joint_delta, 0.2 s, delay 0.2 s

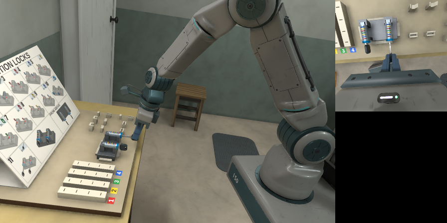R joints 11 32 -29 119 48 27 -63, 473 -257 894, 24 -5 -97, -21 -98 0, 6. Torso joints 519. Base. Camera 572 464 1390, -23 -85 -47, -97 19 14

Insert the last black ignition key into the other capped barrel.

R496511498480495509514494 B500500500
